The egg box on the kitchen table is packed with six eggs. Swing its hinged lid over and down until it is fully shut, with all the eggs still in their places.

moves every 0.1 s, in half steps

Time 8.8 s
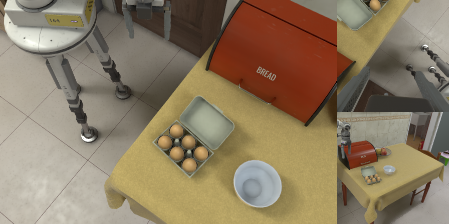C564 R487664384500600500400500507080e419581433

R500500500500500500460
R510514496494492500460
R525534491487480501460
R536550489484472501460
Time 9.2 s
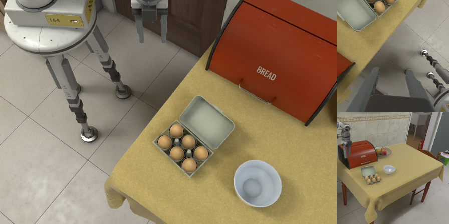C564 R490668383500600495400500498039e421582432

R537554488482468500460
R537554488480468499469
R539554489480468499500
R539554487480468502500
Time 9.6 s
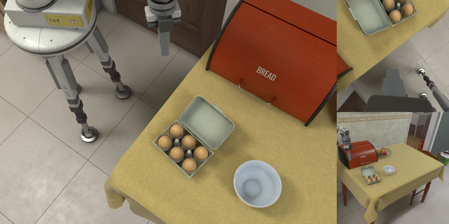C564 R498679380502598482403498476000e427585431

R539554487480468502500
R537554488480468499500
R536554489480468499500
R537552488480468499500
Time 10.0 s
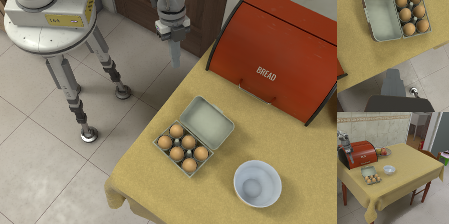C564 R506690378507595469411492456000e433588431

R539554489482468500500
R536554489482468500500
R536554489480468499500
R536556489480468499500
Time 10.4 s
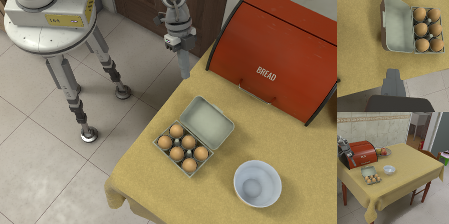C564 R513701375515590459423485438000e440593431

R536556489482468500500
R527542494484476501500
hold
R503502500
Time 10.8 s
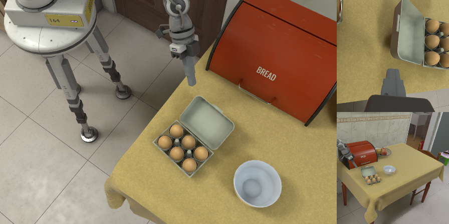C564 R517708374520587454432479430000e447598433

hold
hold
R500530492490498495500
R502560485479496492500
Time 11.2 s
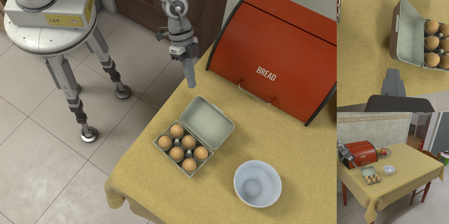C564 R517712373522584451432477430000e448599434

R504582483476496492500
R507582481481498490500
R516564473488498492500
R523538469
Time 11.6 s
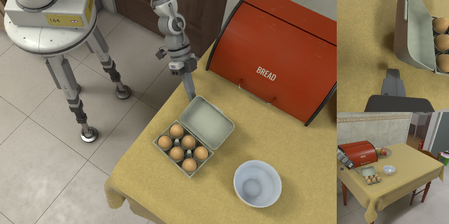C564 R520727368527577442432473432000e464614451

R521508473
R515486484
R510462493
R502444493
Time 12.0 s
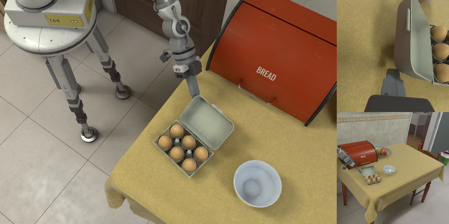C564 R523724365528577442432473432000e464614446

R489430485504502502500
R483424475508502503500
R480428456514502504500
R479440444520502504500
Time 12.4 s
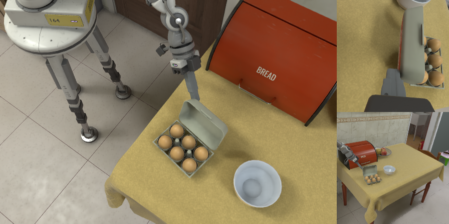C564 R519708359525581447431476431000e451602432

R475454431527502506500
R476468425529502506500
R473486419531502507500
R473504419531504507500
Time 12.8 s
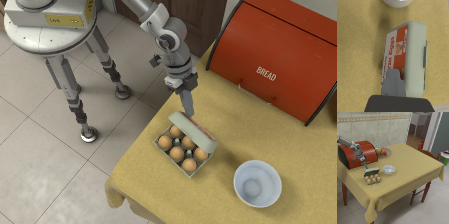C564 R514703344520591464431487429000e438604410

R475522421529504506500
R479534425528502504500
R481540439522502504500
R484540455515502502500
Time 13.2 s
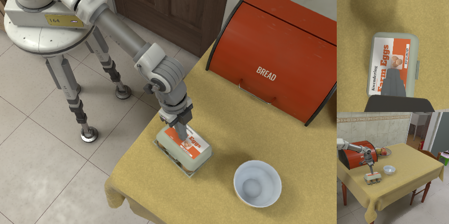C564 R509709330517597481429498429000e435619394

R491534475507502502500
R496526490
R501516499
R500512500
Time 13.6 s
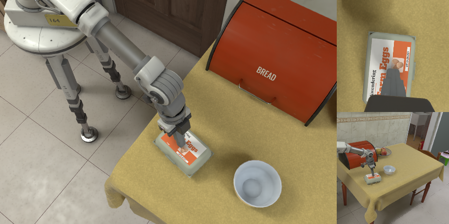C564 R508714328516597483429499430000e436625390

hold
R500502500
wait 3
R494472505
R487440512500500500540
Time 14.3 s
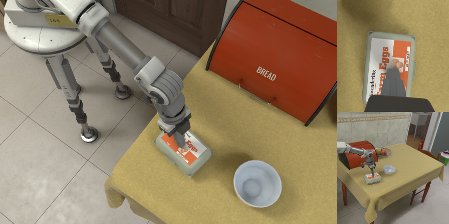C564 R508713328516597482429499430000e435624391

R476410524500500500540
R467406535500500500540
R456412547500500500540
R453432550501500501540
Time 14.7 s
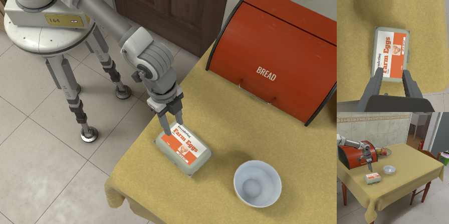C564 R502695335517597482429499430041e428608397

R468462534501500501539
R487488512
R499500501
hold
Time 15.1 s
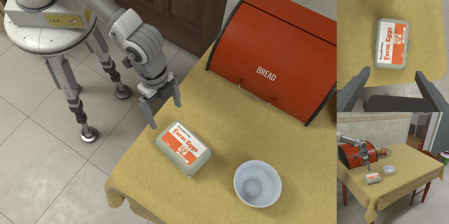C564 R498690339516597482429499430080e424602401

hold
hold
hold
hold
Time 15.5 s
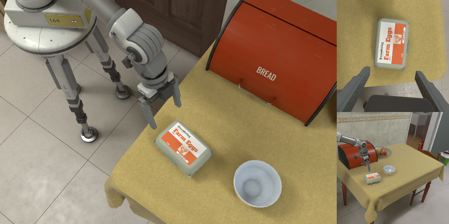C564 R498690339516597482429499430080e424602401

hold
hold
hold
hold
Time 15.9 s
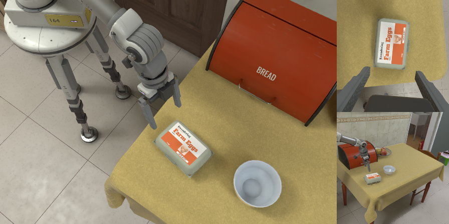C564 R498690339516597482429499430080e424602401

hold
hold
hold
hold
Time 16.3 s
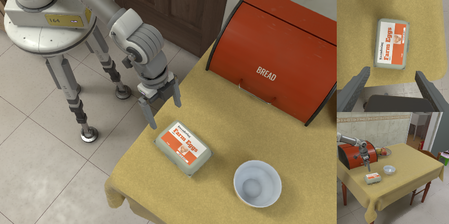C564 R498690339516597482429499430080e424602401

done
